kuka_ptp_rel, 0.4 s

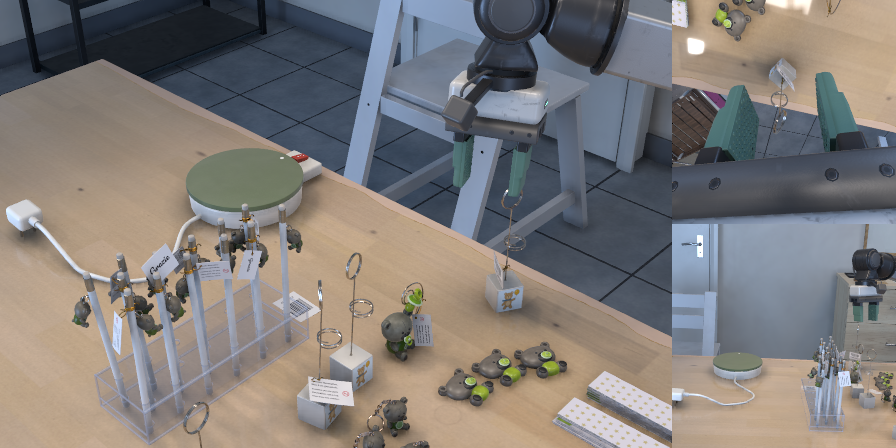R joints -82 104 177 171 10 -101 104, 37 866 204, -16 7 -98, 35 94 1, 48. Camera -882 1018 748, 84 1 -55, 0 -100 -2

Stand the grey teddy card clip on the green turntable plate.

PTP_REL {A1 -1.49, A2 -4.78, A3 8.9, A4 9.0, A5 6.38, A6 15.44, A7 21.29}
